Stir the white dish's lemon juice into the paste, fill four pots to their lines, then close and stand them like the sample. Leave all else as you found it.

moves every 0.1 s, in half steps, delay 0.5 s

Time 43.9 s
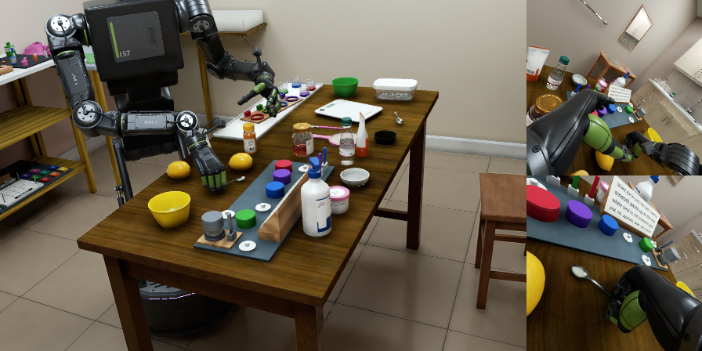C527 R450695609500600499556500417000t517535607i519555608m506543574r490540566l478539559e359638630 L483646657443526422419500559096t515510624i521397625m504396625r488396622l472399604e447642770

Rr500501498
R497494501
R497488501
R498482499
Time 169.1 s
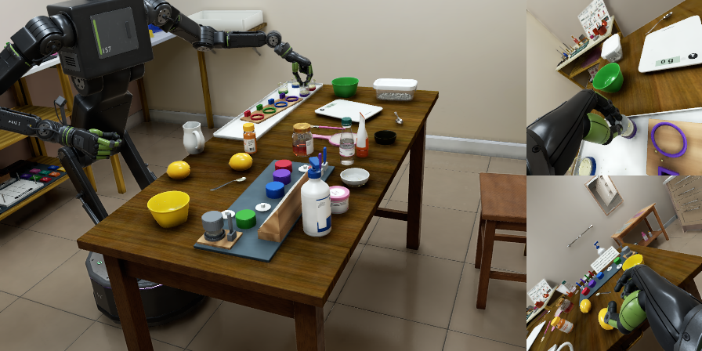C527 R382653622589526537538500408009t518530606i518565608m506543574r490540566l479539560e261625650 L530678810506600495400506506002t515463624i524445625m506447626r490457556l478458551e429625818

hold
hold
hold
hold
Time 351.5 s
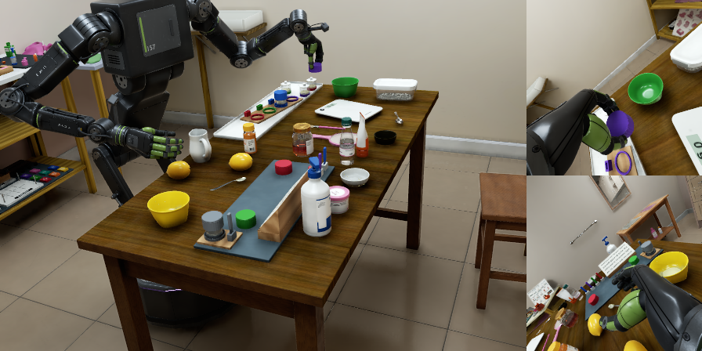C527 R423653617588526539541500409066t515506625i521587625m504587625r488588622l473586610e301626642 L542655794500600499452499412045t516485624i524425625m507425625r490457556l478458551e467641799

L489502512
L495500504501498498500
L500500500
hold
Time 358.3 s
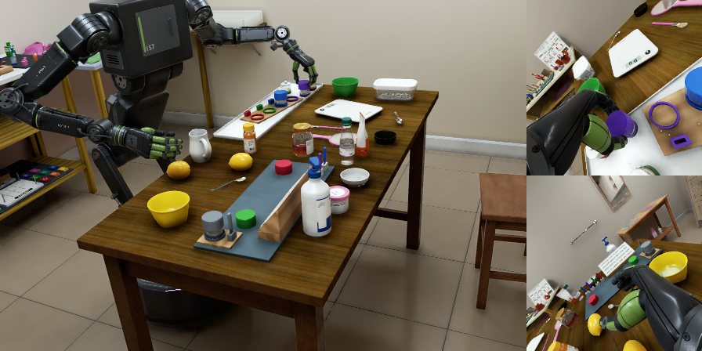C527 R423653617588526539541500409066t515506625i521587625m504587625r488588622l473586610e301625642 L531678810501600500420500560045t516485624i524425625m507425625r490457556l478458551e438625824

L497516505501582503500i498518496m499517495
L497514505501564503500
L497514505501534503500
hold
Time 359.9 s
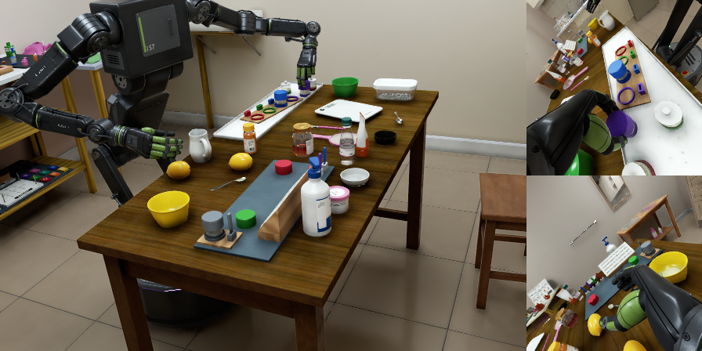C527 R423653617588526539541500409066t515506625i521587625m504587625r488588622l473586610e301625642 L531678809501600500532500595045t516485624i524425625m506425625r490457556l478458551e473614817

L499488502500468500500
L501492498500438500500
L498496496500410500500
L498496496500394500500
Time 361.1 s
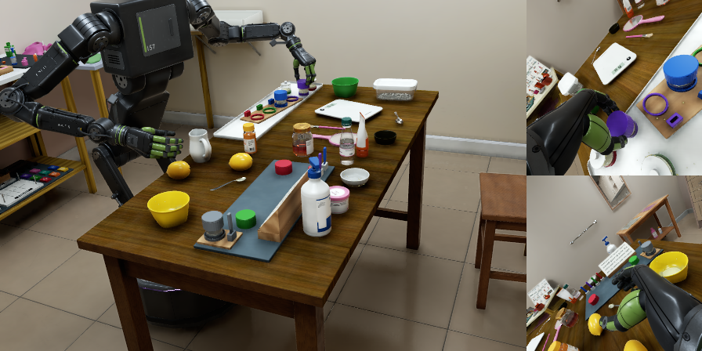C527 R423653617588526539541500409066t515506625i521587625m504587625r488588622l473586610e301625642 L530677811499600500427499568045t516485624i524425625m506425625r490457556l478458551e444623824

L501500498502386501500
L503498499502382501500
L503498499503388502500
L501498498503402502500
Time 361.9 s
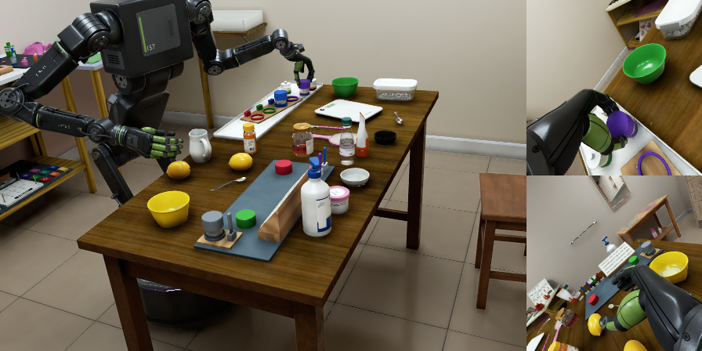C527 R423653617588526539541500409066t515506625i521587625m504587625r488588622l473586610e301625642 L531676810501600499430500428045t516485624i524425625m506425625r490457556l478458551e437647803

hold
hold
hold
L500510500499520502500
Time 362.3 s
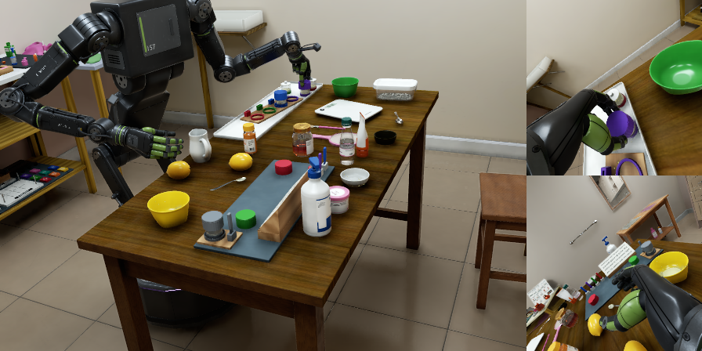C527 R423653617588526539541500409066t515506625i521587625m504587625r488588622l473586610e301625642 L531678810501600500468500405045t516485624i524425625m506425625r490457556l478458551e449652792

L500514500499546502500
L498516499499572502500
L498516499498590503500
L497516501498596503500
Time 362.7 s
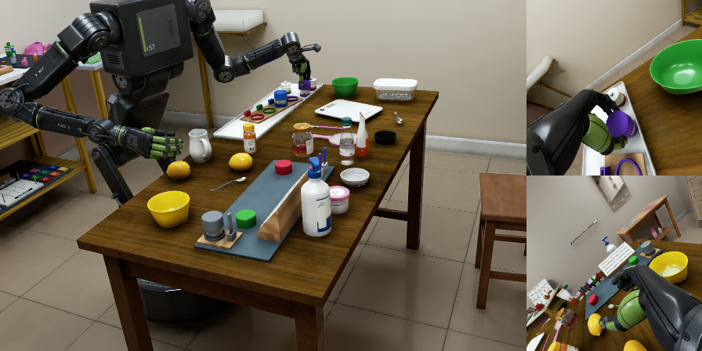C527 R423653617588526539541500409066t515506625i521587625m504587625r488588622l473586610e301625642 L531678810501600500468501405045t516485624i524425625m506425625r490457556l478458551e449652791

L497518501499596502500
L497518501499596502500
L496518500498596503500
L496518500498596503500
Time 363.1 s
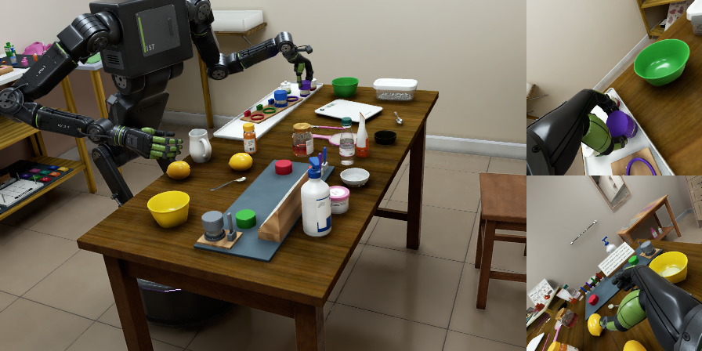C527 R423653617588526539541500409066t515506625i521587625m504587625r488588622l473586610e301625642 L531678810501600500435501424045t516485624i524425625m506425625r490457556l478458551e442650797

L495518501499596502500
L494518503499596502500
L495518504499596502500
L496518502498596503500t501465490m500518494
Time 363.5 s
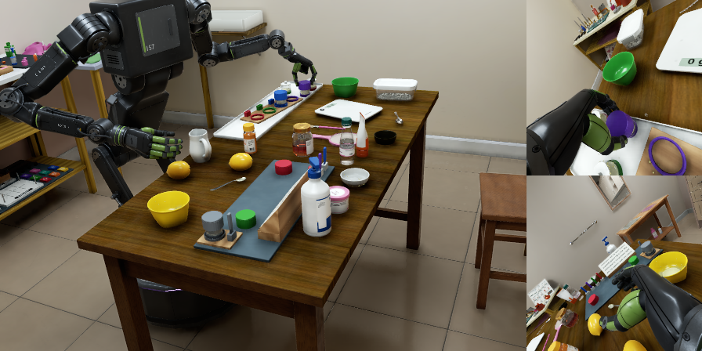C527 R423653617588526539541500409066t515506625i521587625m504587625r488588622l473586610e301625642 L531678810501600501403501475045t516485624i524425625m506425625r490457556l478458551e432640811

L495516501501596503500
L494516503501594503500
L495516504499596502500
L495516504499598502500
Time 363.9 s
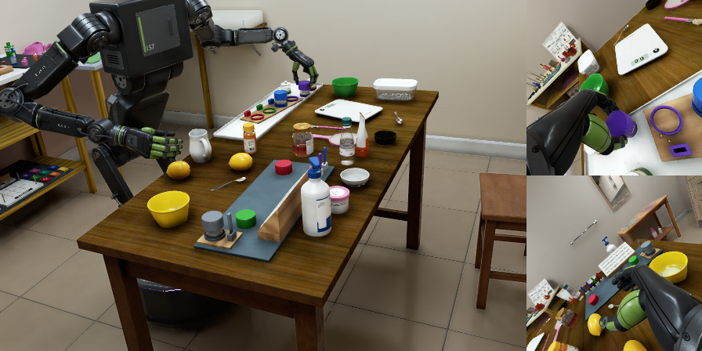C527 R423653617588526539541500409066t515506625i521587625m504587625r488588622l473586610e301625642 L531678810501600500414501551045t516485624i524425625m506425625r490457556l478458551e436626823

L495516504501590503500
L497514505501578503500
L497514505499554502500
hold
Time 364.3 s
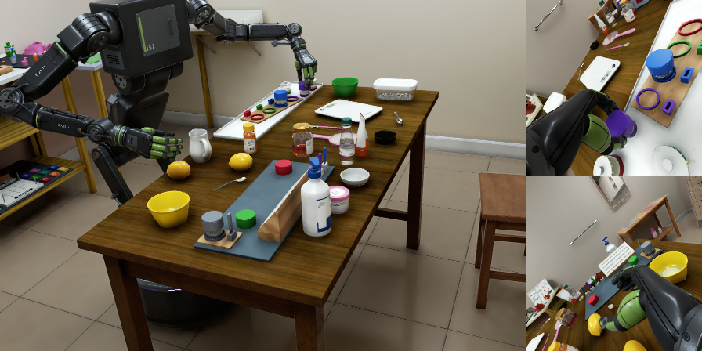C527 R423653617588526539541500409066t515506625i521587625m504587625r488588622l473586610e301625642 L531679809501600500466500594045t515485624i524425625m506425625r490457556l478458551e452621823

L497514505502506501500
L497514505502502501500
hold
hold
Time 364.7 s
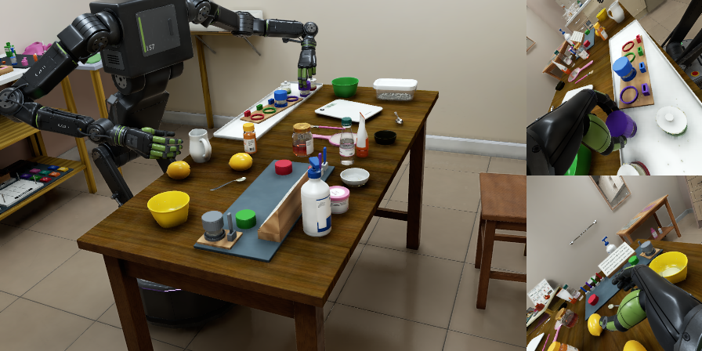C527 R423653617588526539541500409066t515506625i521587625m504587625r488588622l473586610e301625642 L531679809500600500522500598045t515485624i524425625m506425625r490457556l478458551e470615818

L497506505
L497494505
L501476498500498500500t504465490i497519495
L508450486500496500500
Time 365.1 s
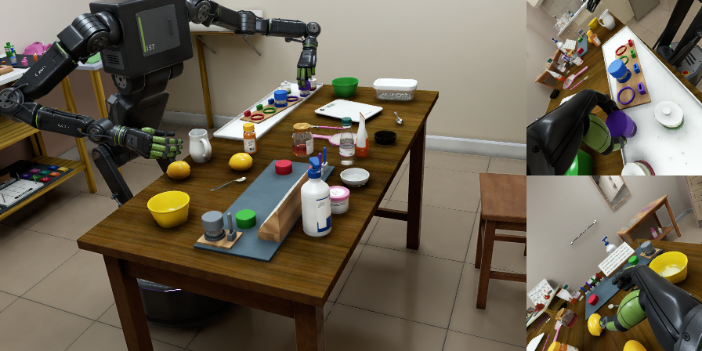C527 R423653617588526539541500409066t515506625i521587625m504587625r488588622l473586610e301625642 L531679809500600500532500595045t514485624i524425625m506425625r490457556l478458551e473614816

L516432468500492500500
L523430444500488500500
L530438420500482500500
L537446401500478500500e509494496
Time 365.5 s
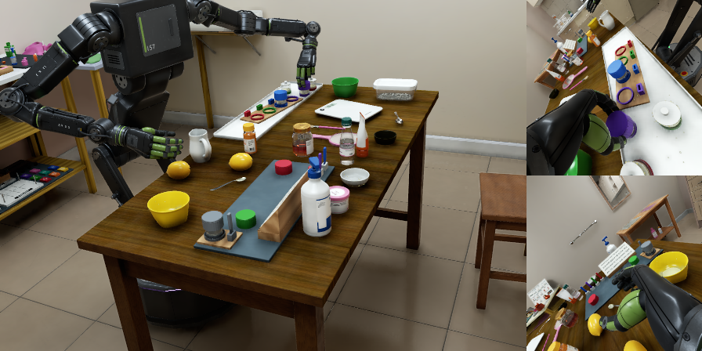C527 R423653617588526539541500409066t515506625i521587625m504587625r488588622l473586610e301625642 L531678810500600500532500595045t514485624i524425625m506425625r490457556l478458551e473614817

L537456388500474500500e516492493
L537462380500472500500e519490490
L536464378498472499500e526486487
L533464378498474499500
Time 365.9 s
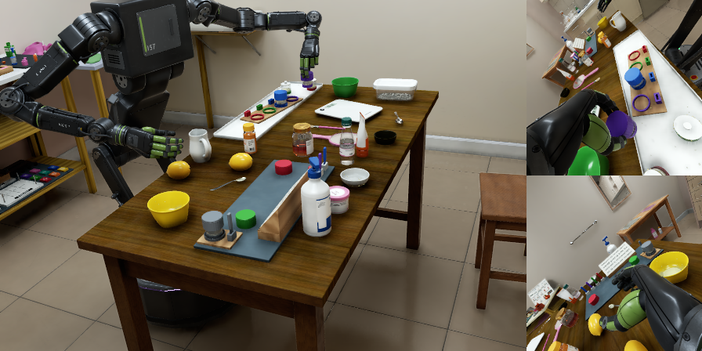C527 R423653617588526539541500409066t515506625i521587625m504587625r488588622l473586610e301625642 L535665802500600500525500597045t515485624i523425625m506425625r490457556l478458551e472611819

L532466385498476499500
L530470397498476499500
R502500501 L528470403499478497500
R514496508501496498500 L524470403501478498500
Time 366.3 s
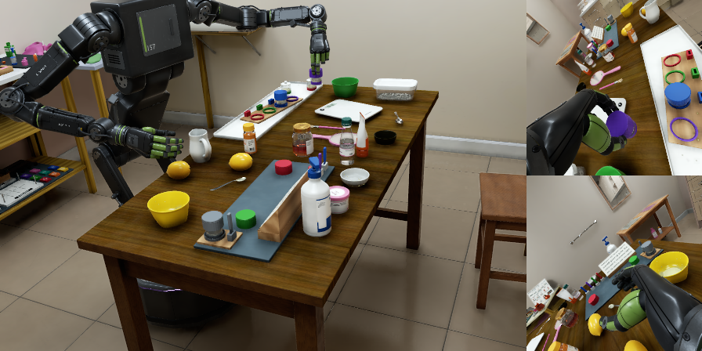C527 R423653617588526539541500409066t515506625i521587625m504587625r488588622l473586610e301625642 L543656778499600501506499600045t515485624i523425625m506425625r490457556l478458551e475609817

R528494519502490497500 L519470400500476500500e534518457
R551490532503484495500 L505468392498472499500
R572486547504478493500 L486464388498470499500
R590484557505474491500 L465462389501468498500
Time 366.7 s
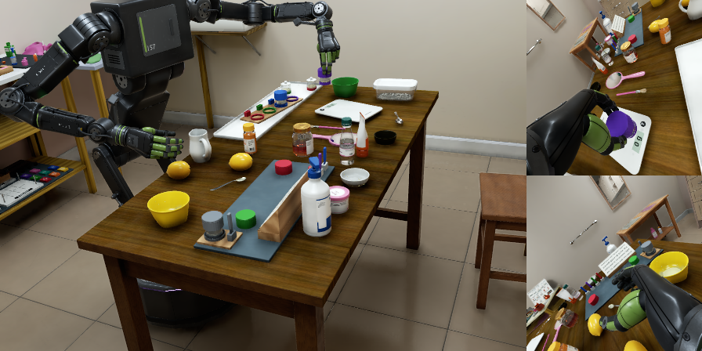C527 R423653617588526539541500409066t515506625i521587625m504587625r488588622l473586610e301625642 L549649754499600500488500599045t515485624i523425625m506425625r490457556l478458551e483604813

R597482563505472491500 L447462393501466498500t504465490i498519496
R602480568508470491500 L432462398498464499500
R602480571508468491500 L424466403497464501500
R603480569507468492500 L415472411500462500500
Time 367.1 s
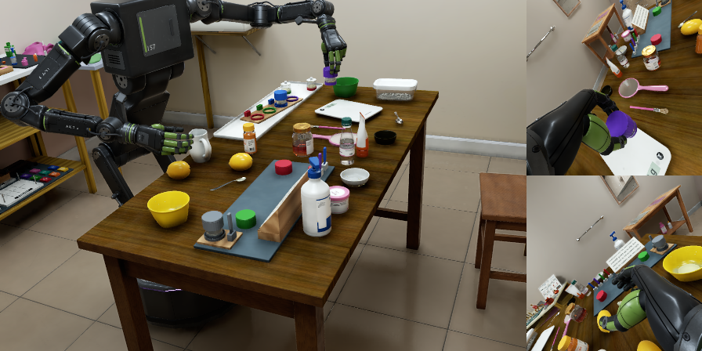C527 R432651623585523547548500412066t515506625i521587625m504587625r488588622l473586610e305628638 L551643733499600500470499595045t515485624i523425625m506425625r490457556l478458551e490605805

R603480569507470492500 L405476420500462500500
R602480571508470493500 L397480426500462500500
R601480573508470493500 L392484431500460500500
R596482570507472495500 L395484434500462500500
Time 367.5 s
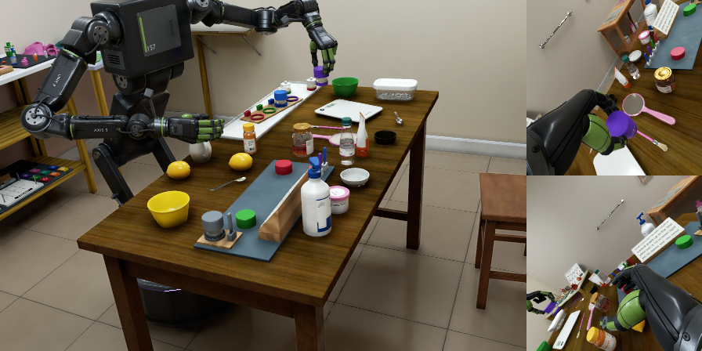C527 R453648638575514565566501425066t515506625i521587625m504587625r488588622l473586610e323635626 L540635710500600500447500585045t516485624i523425625m506425625r490457556l478458551e495609796

R587484569506476497500 L402484438500464500500e517502383
R569488565504482498500 L421488452500472500500e518478409
R549492559501490498500 L445492468500480500500e517466438
R531494546501496498500 L465494484499488502500e513466466
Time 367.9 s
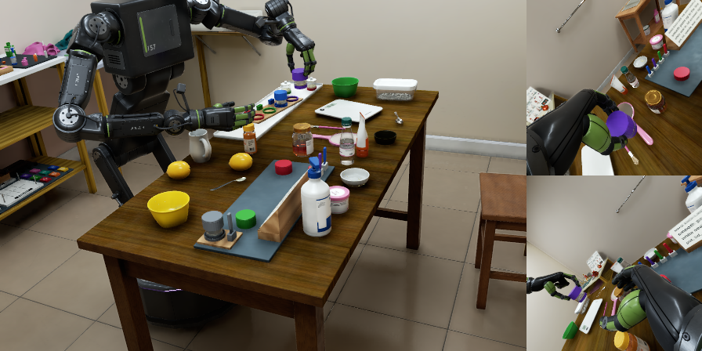C527 R475644653558506581581500441066t515506625i521587625m504587625r488588622l473586610e351634613 L519631693500600500426500567045t516485624i523425625m506425625r490457556l478458551e500617780

R518496533 L482496494e509476489
R507496520 L494498499e504486498
R502498508 L498498499502500501500
R499498502
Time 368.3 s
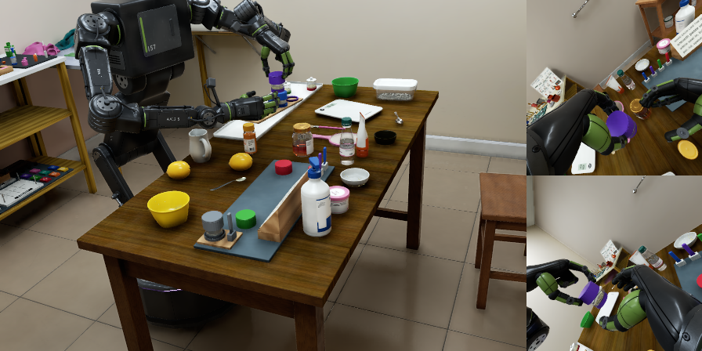C527 R492641668545500589589500455066t515506625i521587625m504587625r488588622l473586610e378627610 L501629680501600500412501548045t516485624i523425625m506425625r490457556l478458551e503618757

hold
hold
hold
hold
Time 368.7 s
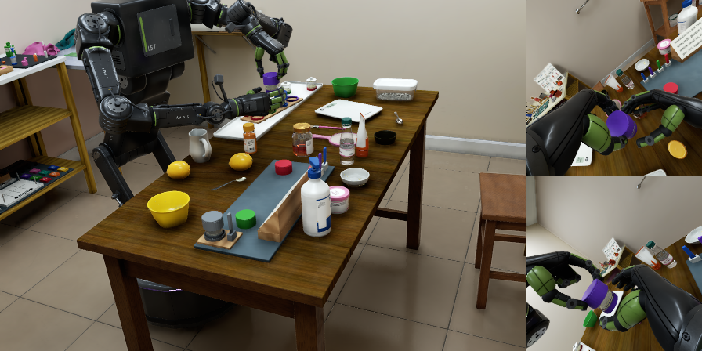C527 R495641674544500590590500456066t515506625i521587625m504587625r488588622l473586610e384630614 L498629679500600499410500544045t516485624i523425625m506425625r490457556l478458551e505613753

hold
R494496503 L496498502
L495498504t502465490
R496496502
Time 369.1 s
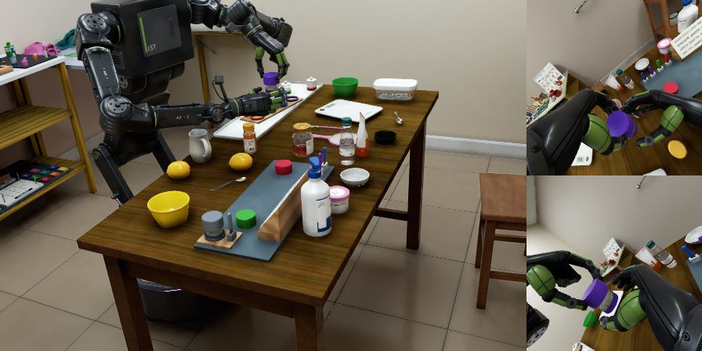C527 R495641674544500590590500456066t515506625i521587625m504587625r488588622l473586610e384630614 L498629679500600500410500544045t516485624i523425625m506425625r490457556l478458551e505613752

hold
hold
R500498507t500503500i500496500m500496500r500497500l499502499
R504498514t500505500i500494500m500495500r500495500l499500499
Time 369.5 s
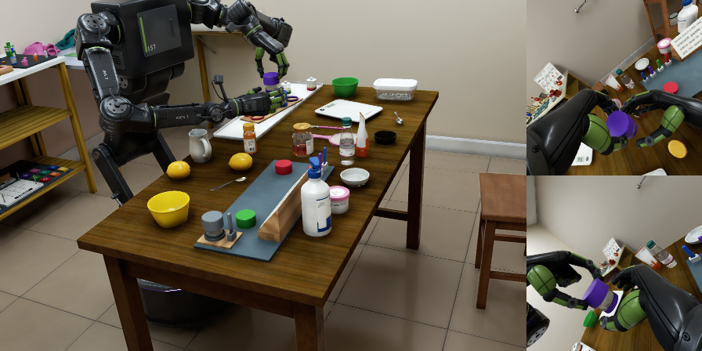C527 R495641674544500590590500456066t515506625i521587625m504587625r488588622l473586610e384631614 L498629679500600500410500544045t516485624i523425625m506425625r490457556l478458551e505613752

R506498522m500495500l499500499
R510500527t500504500i500495500m500495500r500495500l499502499
R514500531t500504500i500495500m500495500r500495500l499503498
R513500533t500504500i500495500m500495500r500495500l499503498
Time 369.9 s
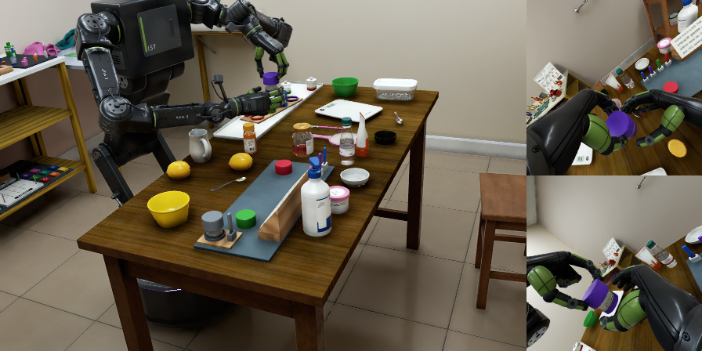C527 R495641674544500590590500456066t515506625i521587625m504587625r488588622l473586610e383631615 L497629679500600500410500544045t516485624i523425625m506425625r490457556l478458551e505613753

R514500536t500504500i500495500m500495500r500495500l499508498
R515500534t500504500i500495500m500495500r500495500
R513500533t500504500i500495500m500495500r500495500 Lt501465490
R510500527t500504500i500495500m500495500r500495500
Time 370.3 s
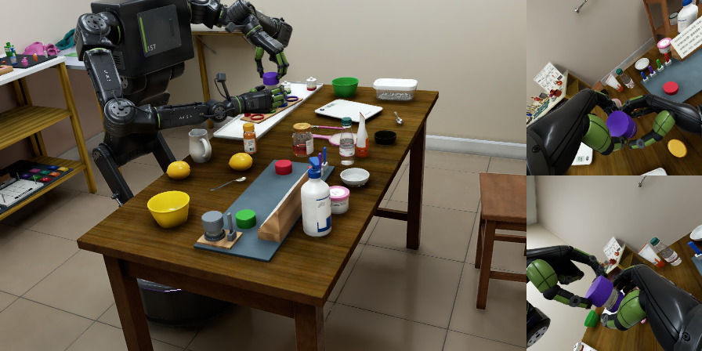C527 R497641679544500590590500456054t515511625i521580625m504580625r488582622l473582611e385634618 L497629679500600500410500544045t516485624i523425625m506425625r490457556l478458551e505613753

R508500523t500505500i500495500m500495500r500495500
R505498515t500505500i500495500m500495500r500495500
Rt500504500i500495500m500495500r500495500
R497498501t500504500i500495500m500495500r500495500
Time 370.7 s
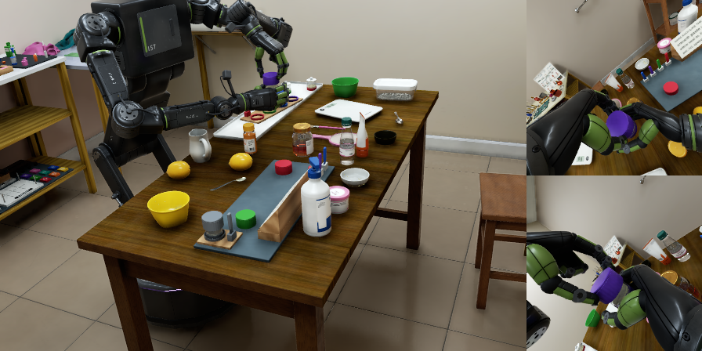C527 R501641686544500590590500456044t515515625i521574625m504575625r488576622l472588610e389638624 L498629679500600500410500544045t516485624i523425625m506425625r490457556l478458551e505613753

R497498501t500499500i500495500m500495500r500495500
Ri500495500m500495500r500495500
Ri500495500m500495500r500495500
Ri500495500m500494500r500494500
